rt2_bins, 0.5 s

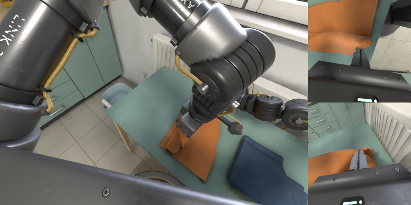R 553 -166 92, 52 74 -43, 82 -58 0, 3. L 321 -57 157, 3 8 -100, -81 58 3, 4. Base. Camera 122 14 564, 57 11 -81, 19 -98 0

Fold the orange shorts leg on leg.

0 137 141 135 150 107 157 244 141 149 140 146 125 106 246 128 128 128
